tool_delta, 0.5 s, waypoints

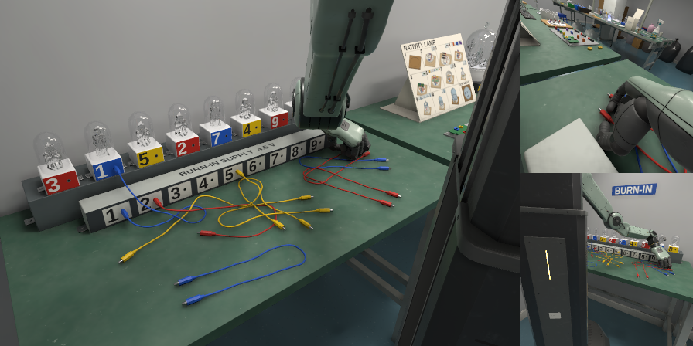R 289 557 1072, 15 93 33, 91 0 -41, 13, tips 23 34 128, 23 79 130, 8 52 89, -13 49 79. Base. Camera 554, 0 51 86, 100 0 0

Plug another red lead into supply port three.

R499500502500500500493t499504501i500495501m500500500r500500499 B500500500
